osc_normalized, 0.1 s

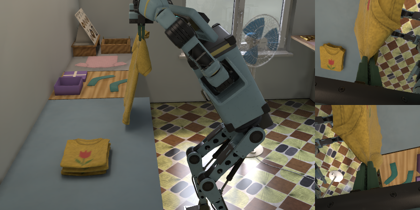R 436 -137 483, 0 0 -100, 100 1 0, 2. L 435 128 480, 1 2 -100, -100 -1 -1, 2. Base. Camera 452 1773 853, -5 -92 -40, -100 6 0

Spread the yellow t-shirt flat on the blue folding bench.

[0.000, 0.000, 0.000, 0.000, 0.000, 0.000, 0.95, 0.000, 0.000, 0.000, 0.000, 0.000, 0.000, 1.00, -0.143, -0.009, 0.000]
